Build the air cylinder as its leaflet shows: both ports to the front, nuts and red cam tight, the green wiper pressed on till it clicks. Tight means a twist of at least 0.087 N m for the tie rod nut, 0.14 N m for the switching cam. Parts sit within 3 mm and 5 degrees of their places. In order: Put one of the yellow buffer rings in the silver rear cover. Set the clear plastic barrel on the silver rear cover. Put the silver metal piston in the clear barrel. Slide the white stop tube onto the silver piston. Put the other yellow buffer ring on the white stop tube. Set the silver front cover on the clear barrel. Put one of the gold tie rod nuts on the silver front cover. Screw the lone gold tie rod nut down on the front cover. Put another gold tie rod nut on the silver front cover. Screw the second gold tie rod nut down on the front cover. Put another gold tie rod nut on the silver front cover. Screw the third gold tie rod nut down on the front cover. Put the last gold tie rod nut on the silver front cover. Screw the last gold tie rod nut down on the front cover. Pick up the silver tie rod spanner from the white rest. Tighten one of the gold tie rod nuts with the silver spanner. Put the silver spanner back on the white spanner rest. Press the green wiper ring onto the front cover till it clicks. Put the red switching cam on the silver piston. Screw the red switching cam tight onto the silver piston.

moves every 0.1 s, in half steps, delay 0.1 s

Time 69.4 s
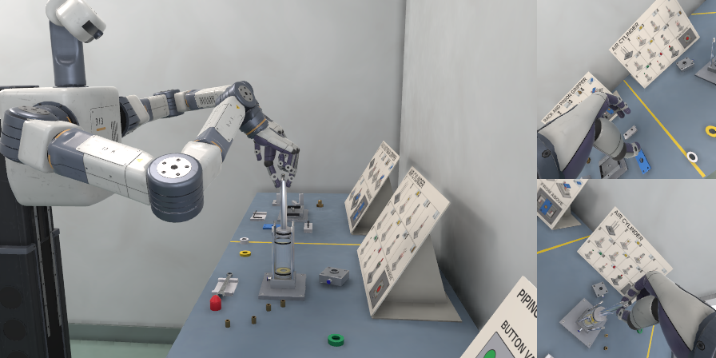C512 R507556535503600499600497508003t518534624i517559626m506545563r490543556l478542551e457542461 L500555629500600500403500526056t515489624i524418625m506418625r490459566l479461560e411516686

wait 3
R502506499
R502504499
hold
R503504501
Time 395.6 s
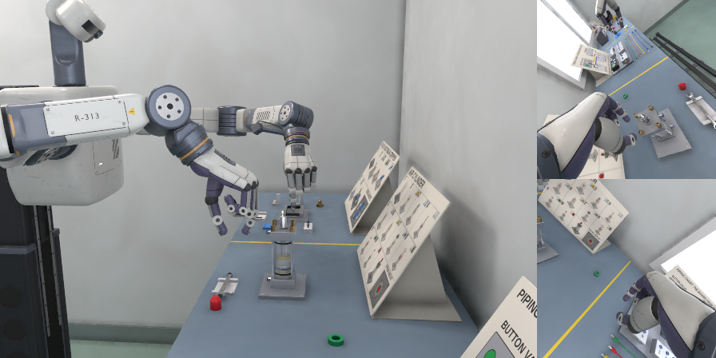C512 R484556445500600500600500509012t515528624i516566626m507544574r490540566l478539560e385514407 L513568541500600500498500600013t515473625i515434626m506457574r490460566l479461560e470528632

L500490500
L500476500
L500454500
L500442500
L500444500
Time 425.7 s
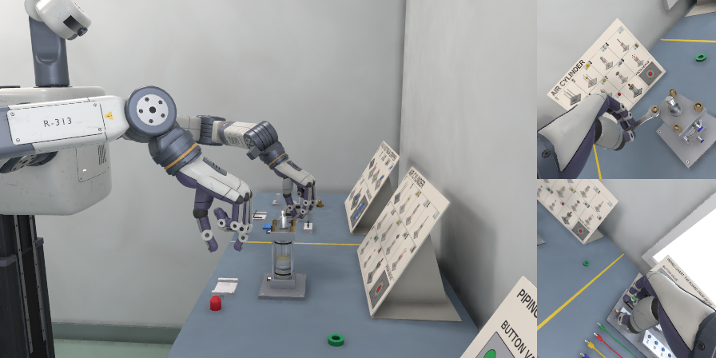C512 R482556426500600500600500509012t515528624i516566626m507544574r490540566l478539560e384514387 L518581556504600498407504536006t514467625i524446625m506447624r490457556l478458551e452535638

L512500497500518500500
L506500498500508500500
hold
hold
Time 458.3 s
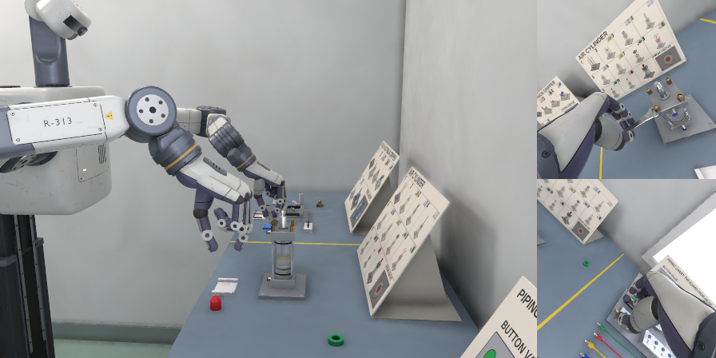C512 R482556426500600500600500509012t515528624i516566626m507544574r490540566l478539560e384514387 L500581559504600500400504494006t514466625i523444625m506446625r490457556l478458551e452528639

L499500496500496500500
L505500497500504500500
L506500498500508500500
L506500498500508500500
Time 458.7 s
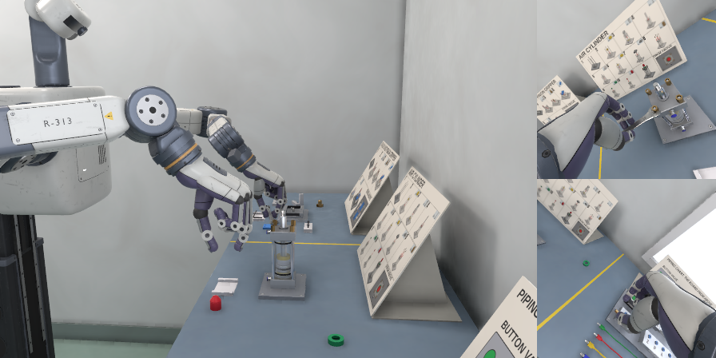C512 R482556426500600500600500509012t515528624i516566626m507544574r490540566l478539560e384514387 L500581558504600500400504494006t514466625i523444625m506446625r490457556l478458551e453529638

L502500499500502500500
L501500497500498500500
L498500497500496500500
hold
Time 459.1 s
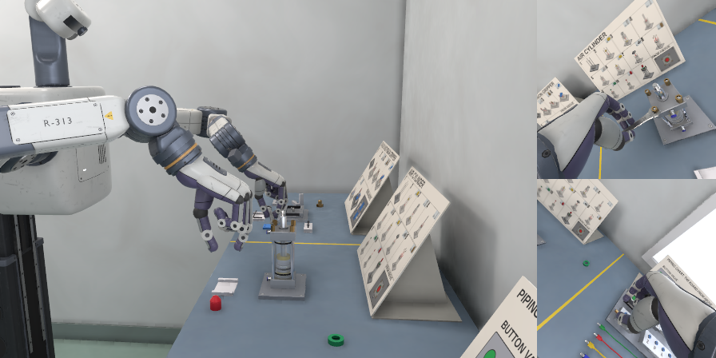C512 R482556426500600500600500509012t515528624i516566626m507544574r490540566l478539560e384514387 L500581557504600500400504495006t514466625i523444625m506446625r490457556l478458551e453529638

hold
hold
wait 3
L506498501500510500500
L511498502500518500500
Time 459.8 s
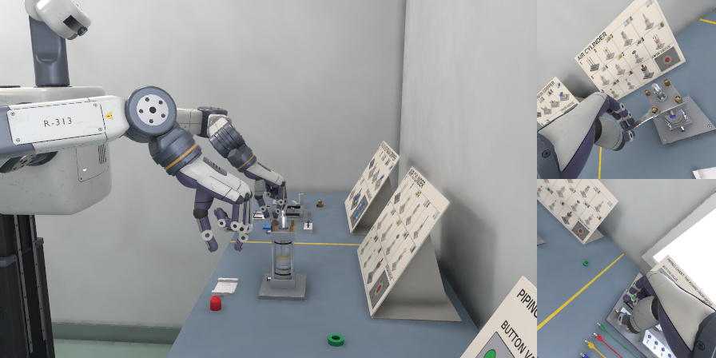C512 R482556426500600500600500509012t515528624i516566626m507544574r490540566l478539560e384514387 L500581557504600500400504495006t514466625i523444625m506446625r490457556l478458551e453529638

L511498502500516500500
L506500501
hold
hold
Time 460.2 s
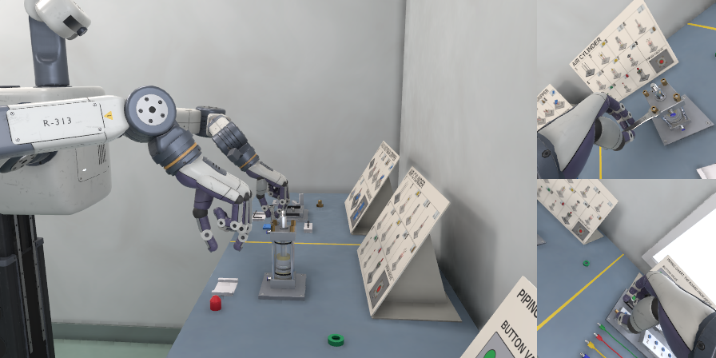C512 R482556426500600500600500509012t515528624i516566626m507544574r490540566l478539560e384514387 L501581558504600500400504503006t514466625i523444625m506446625r490457556l478458551e452528639

L506500501500506500500
L510500501499512498500
L510500501499512498500
hold
hold
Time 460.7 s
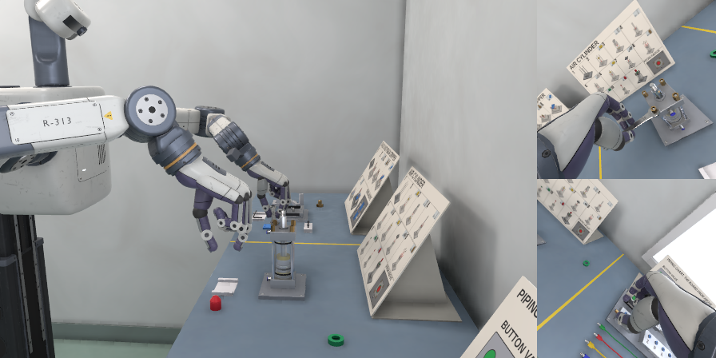C512 R482556426500600500600500509012t515528624i516566626m507544574r490540566l478539560e384514387 L502581558504600499401504510006t514467625i523445625m506446625r490457556l478458551e451528641

hold
L507500500500506500500
L510500501500512500500
L510498501
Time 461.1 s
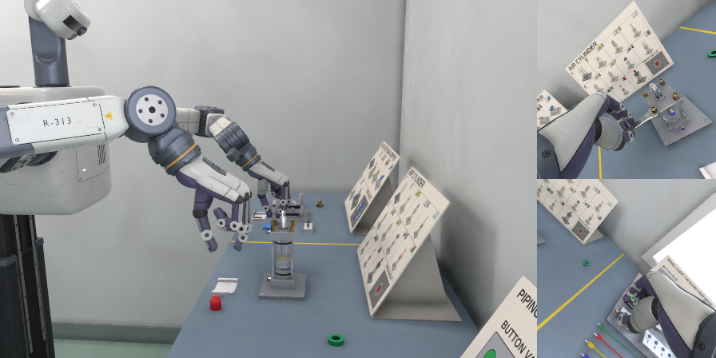C512 R482556426500600500600500509012t515528624i516566626m507544574r490540566l478539560e384514387 L502581558504600499401504512006t514467625i523445625m506447625r490457556l478458551e450528641

Le500492500
hold
hold
hold
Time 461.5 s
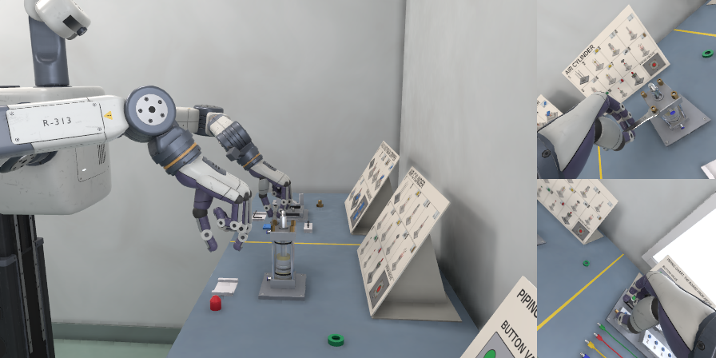C512 R482556426500600500600500509012t515528624i516566626m507544574r490540566l478539560e384514387 L503581557504600499401504515006t514467625i523445625m506447625r490457556l478458551e450527641

L503500501500496500500
L501500502500492500500
L498500501500490500500
L496500501500490500500
L496500501500490500500
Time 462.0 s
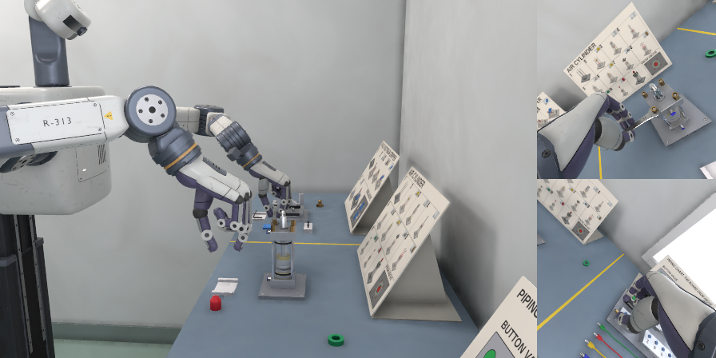C512 R482556426500600500600500509012t515528624i516566626m507544574r490540566l478539560e384514387 L503581558504600499401504511006t514467625i523445625m506446625r490457556l478458551e451528641

L497502499500492500500
hold
hold
hold
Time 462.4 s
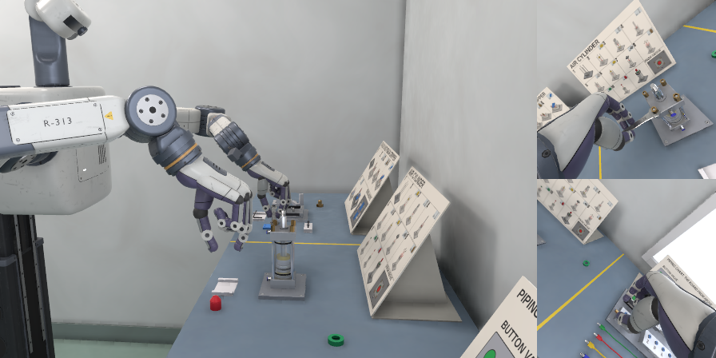C512 R482556426500600500600500509012t515528624i516566626m507544574r490540566l478539560e384514387 L502581558504600499400504507006t514466625i523445625m506446625r490457556l478458551e451528640

L498500501
L498500504
L499500506502498499500t502482495i499505499
L497500507
L497500507500498500500
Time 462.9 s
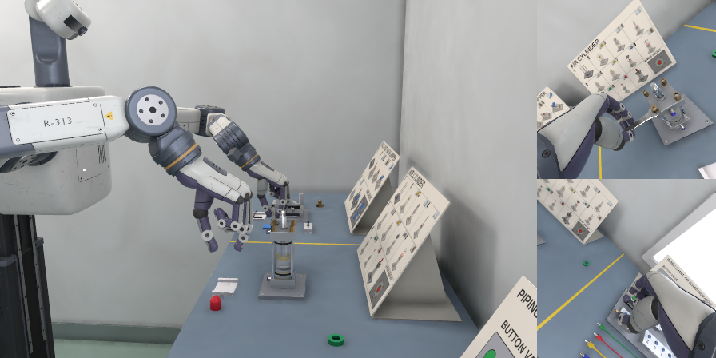C512 R482556426500600500600500509012t515528624i516566626m507544574r490540566l478539560e384514387 L502581558504600500400504506006t514466625i523444626m506446625r490457556l478458551e451528640

L498500511
L499500513
L497500514
L496498512
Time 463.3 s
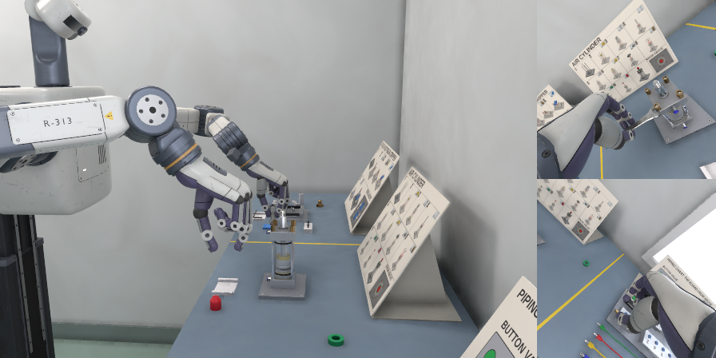C512 R482556426500600500600500509012t515528624i516566626m507544574r490540566l478539560e384514387 L501581560504600499400504506006t514466625i523444626m506446625r490457556l478458551e449528642

L496498512
Li499506497
hold
hold
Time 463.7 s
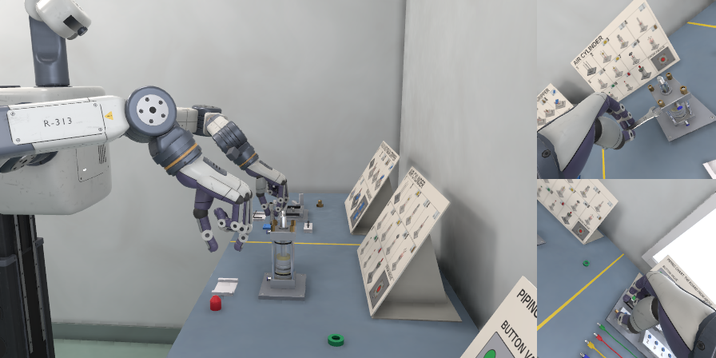C512 R482556426500600500600500509012t515528624i516566626m507544574r490540566l478539560e384514387 L501581562504600499400504505006t514466625i523444626m506446625r490457556l478458551e448528644

hold
L500488500
L500472500
L500444500
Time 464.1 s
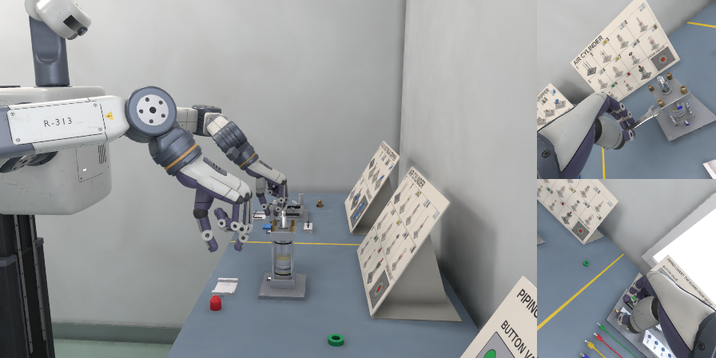C512 R482556426500600500600500509012t515528624i516566626m507544574r490540566l478539560e384514387 L501580562504600499400504506006t514466625i523444625m506446625r490457556l478458551e448527644

Re500502500 L500420500e501460502
Re500502500 L500402500e501452502
L500402500e502456499
L500424500e502468496
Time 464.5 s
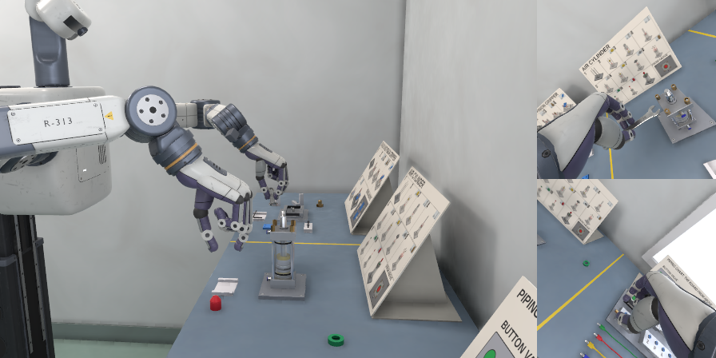C512 R482556426500600500600500509012t515528624i516566626m507544574r490540566l478539560e384514387 L501565562504600499400504506006t514466625i523444625m506446625r490457556l478458551e448519644

L500450500e500476500
L501476502
hold
hold
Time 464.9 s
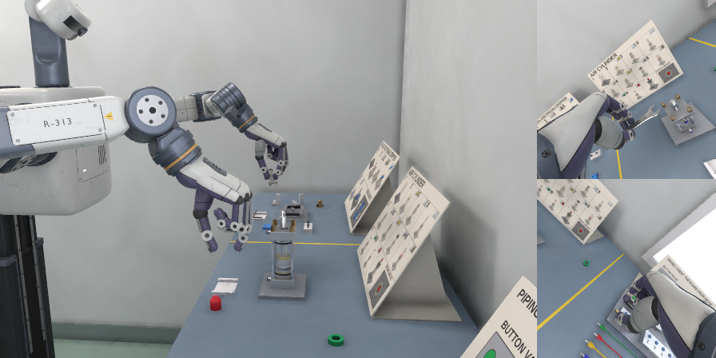C512 R482556426500600500600500509012t515528624i516566626m507544574r490540566l478539560e384514387 L501556562504600499400504505006t514466625i523444625m506446625r490457556l478458551e448516644

hold
B500499500
B500491500
B500476500
B499460500
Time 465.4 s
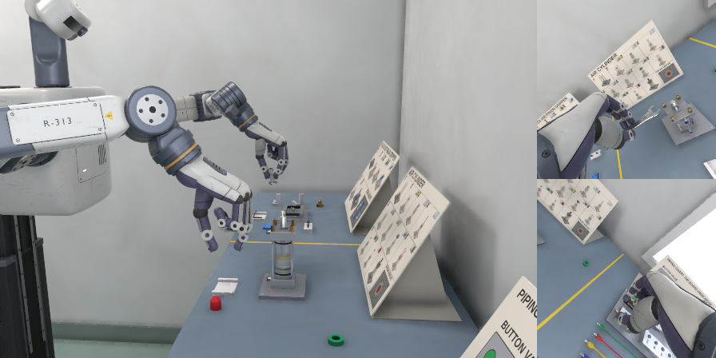C512 R482555425500600500600500509012t515528624i516566626m507544574r490540566l478539560e383514383 L501556561504600499400504505006t514466625i523444625m506446625r490457556l478458551e448516640

B499448499
B499445499
B499449500
B499461500
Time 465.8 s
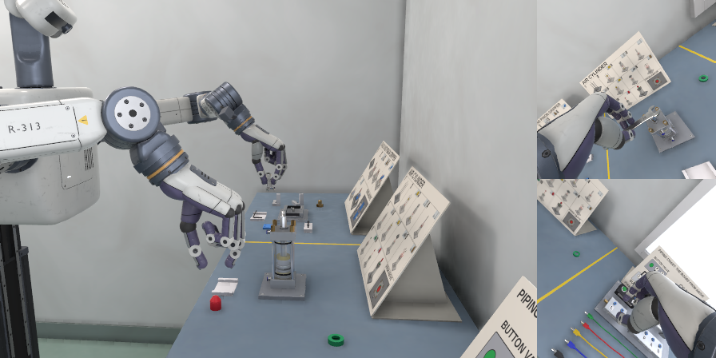C512 R479556402500600501600500508012t515528624i516566626m507544574r490540566l478539560e381514362 L498556538504600500400504506006t514466625i523444625m506446625r490457556l478458551e446516618

B500478500
B500494504
B500502517
Lt500483494m500509496 B500502534
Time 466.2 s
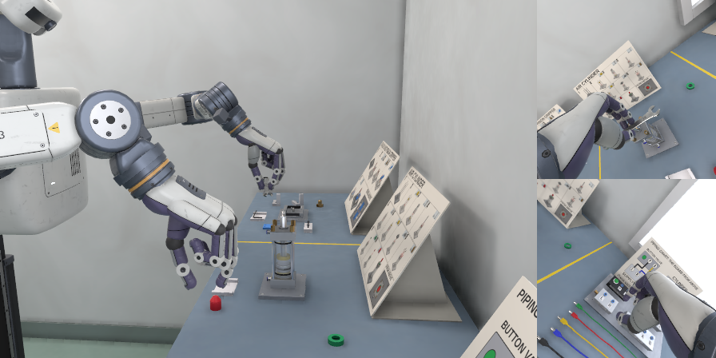C512 R479556395500600501600500509012t515528624i516566626m507544574r490540566l478539560e383514357 L497556531504600500400504505006t514466625i523444625m506446625r490457556l478458551e443516614

B500500550
B500500561
B500500568
B500499567
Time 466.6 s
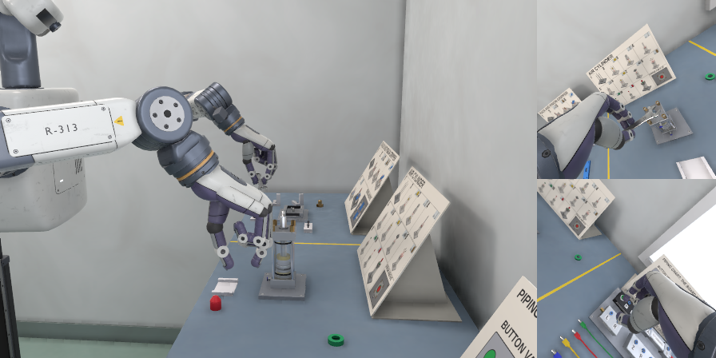C512 R493556415500600500597500524012t515528624i516566626m507544574r490540566l478539560e406514362 L491556552504600500401504490006t514465625i523444625m507445626r490457556l478458551e423516626

L499500503 B500499563
B500500551
B500500535
B500500518
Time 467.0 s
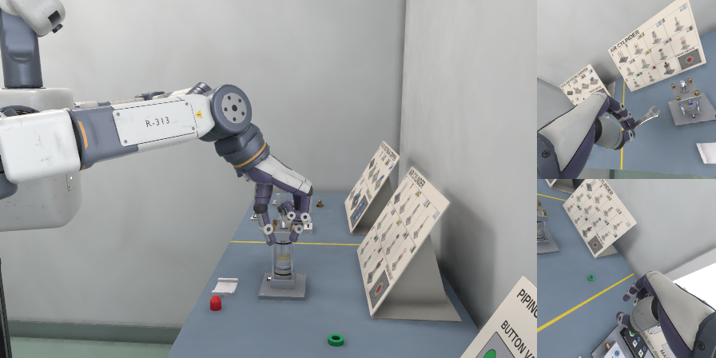C512 R505556438499600500592501540012t515528624i516566626m507544574r490540566l478539560e426514370 L480556573504600500404504473006t514465625i523444625m507445626r490457556l478458551e403516634

hold
hold
hold
hold
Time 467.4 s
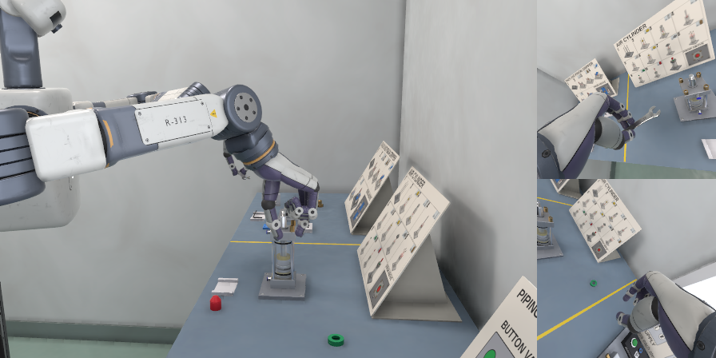C512 R507556440500600500591500542012t515528624i516566626m507544574r490540566l478539560e427514371 L479556575504600501404504472006t514465625i523444625m507445626r490457556l478458551e402516634

hold
L499502496500496500500
L501504490500492500500
L502508477500482500500
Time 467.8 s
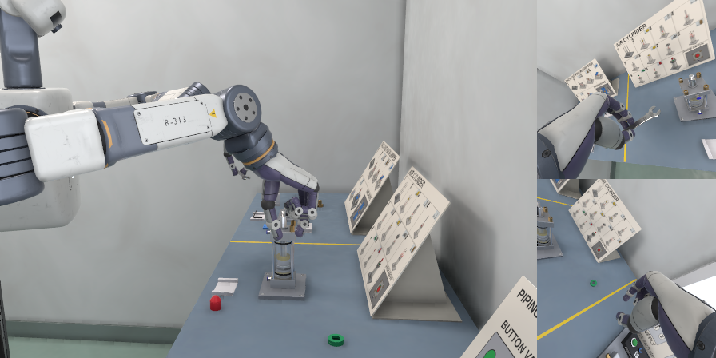C512 R506556441500600500591500542012t515528624i516566626m507544574r490540566l478539560e427514371 L479556575504600501405504470006t514465625i523444625m507445626r490457556l478458551e403516634

L502512467500472500500
L503516455500464500500
L505518449500458500500t502483494i499505498m499510494
L505520446501456502500
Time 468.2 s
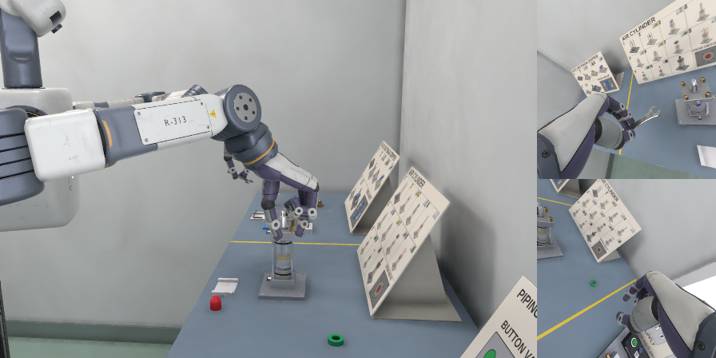C512 R507556441500600500591500541012t515528624i516566626m507544574r490540566l478539560e427514371 L479558568504600501412504453006t514465625i523444625m507445626r490457556l478458551e415517627

L503520447501456502500e577488435
L502520446501456502500e572464428
L502518446502456499500e566452425
L502518446500456500500e560450420
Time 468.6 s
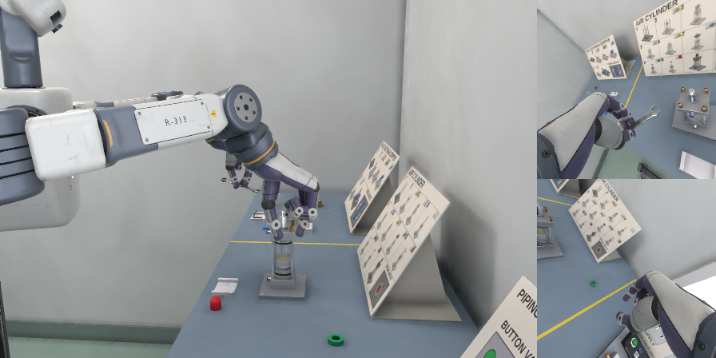C512 R507556441500600500591500542012t515528624i516566626m507544574r490540566l478539560e427514371 L480562558503600502429504430006t515465625i524444625m507445625r490457556l478458551e429512614

L503518447500456500500e554456419
L505518449500456500500e547456416
L503518447501456502500e544460411
L503518447501456502500e540470411
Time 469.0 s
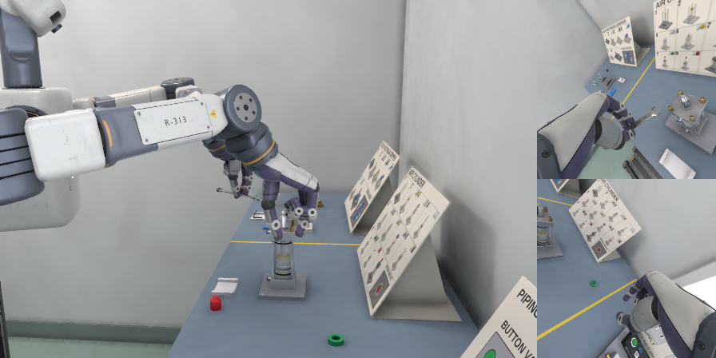C512 R507556440500600500591500541012t515528624i516566626m507544574r490540566l478539560e427514371 L480565549503600503449504414006t515465625i524444625m507445625r490457556l478458551e436505602

L502518446500456500500e537494418
L503520447500454500500e534516425
L503520447500456500500e530528430
L505522449500456500500e527532432
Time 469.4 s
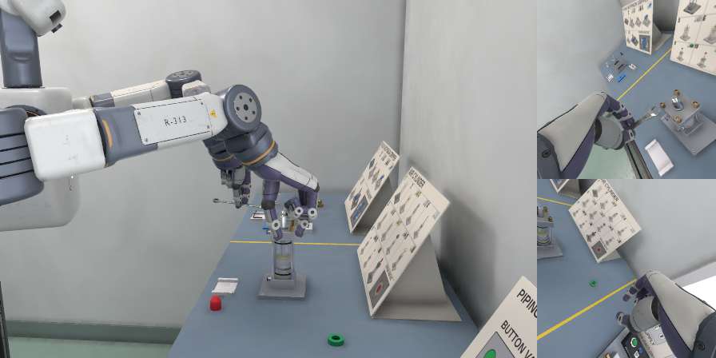C512 R507556440500600500591500541012t515528624i516566626m507544574r490540566l478539560e427514371 L481569538501600504480504402006t515465625i524444625m507445625r490457556l478458551e445505582

L503524450500460500500e523534434
L501534458500466500500e518536445
L501542468500474500500e513536458
L502544482498484501500e507536478
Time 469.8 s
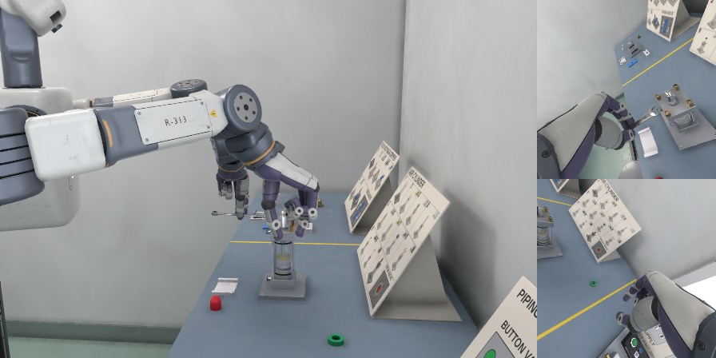C512 R507556440500600500591500542012t515528624i516566626m507544574r490540566l478539560e427514371 L481574530500600505503505400006t515465625i524444625m507445625r490457556l478458551e448509574

L502536492e505532489
L502522499499498498500e501522502
hold
hold
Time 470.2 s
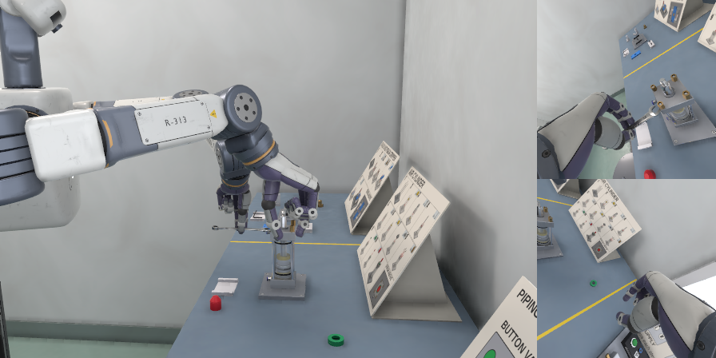C512 R507556441500600500591500542012t515528624i516566626m507544574r490540566l478539560e427514371 L482581527500600504511504401006t515465625i524444625m507445625r490457556l478458551e449516570

hold
hold
hold
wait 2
L501500497501498502500
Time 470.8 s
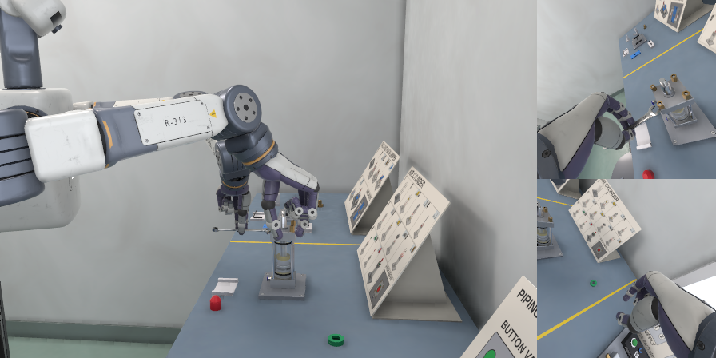C512 R507556440500600500591500542012t515528624i516566626m507544574r490540566l478539560e427514371 L482581527500600504511504401006t515465625i524444625m507445625r490457556l478458551e449516571

L502500496
L503500498
L504500499500498500500
L504500499500496500500
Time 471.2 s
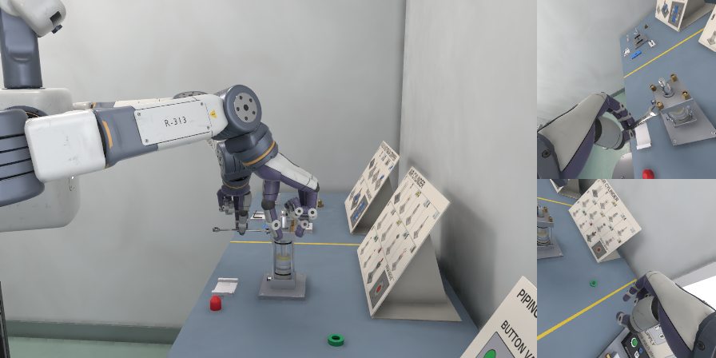C512 R507556440500600500591500542012t515528624i516566626m507544574r490540566l478539560e427514371 L482581527499600505512505401006t515465625i524444625m507445625r490457556l478458551e449516570

L505500497500492500500
L505500497500492500500e500496493
L506500498500494500500e499494496
L505500504500500500500
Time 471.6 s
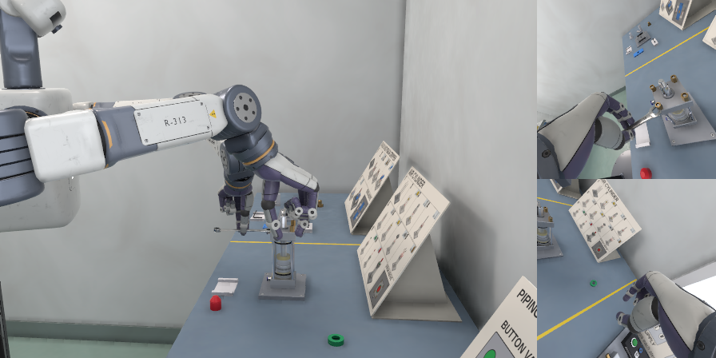C512 R507556440500600500591500542012t515528624i516566626m507544574r490540566l478539560e427514371 L483581526499600505516505401006t514465625i523444625m508445625r490457556l478458551e449516568

L503500505500504500500
hold
L502500503
L501500502500502500500
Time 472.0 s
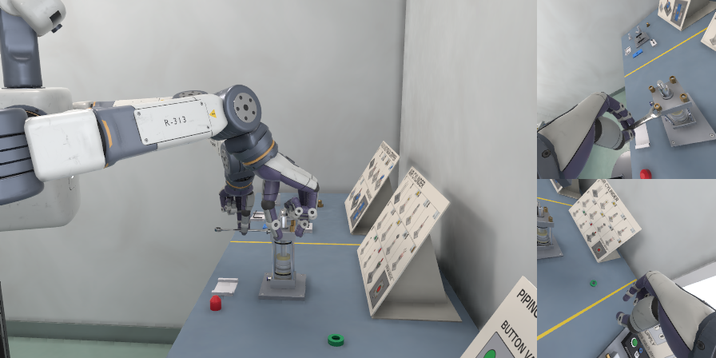C512 R507556440500600500591500542012t515528624i516566626m507544574r490540566l478539560e427514371 L483581527499600504515505401006t514465625i523444625m508445625r490457556l478458551e449516569

hold
hold
hold
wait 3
L502500499500496500500
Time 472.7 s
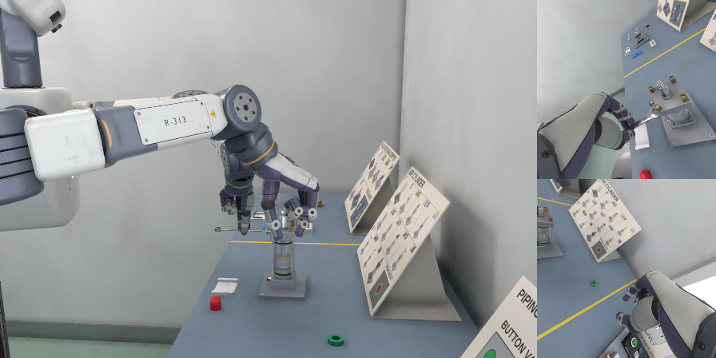C512 R507556440500600500591500542012t515528624i516566626m507544574r490540566l478539560e427514371 L484581527499600504514505401006t514465625i523444625m508445625r490457556l478458551e449515569

L503500498500492500500
L504500499500496500500
L503500505500504500500
L503500508500508500500t503483494i500505499m498510496
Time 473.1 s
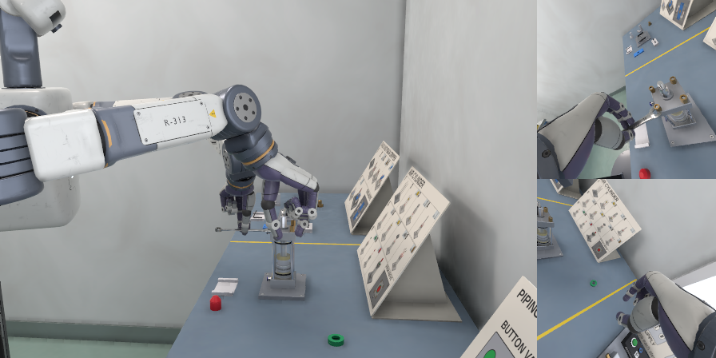C512 R506556440500600500591500541012t515528624i516566626m507544574r490540566l478539560e427514371 L484581527499600504516505401006t514465625i523444625m508445625r490457556l478458551e449516568

L503500508500508500500
L505500504500502500500
L504500499500498500500
L503500498500496500500
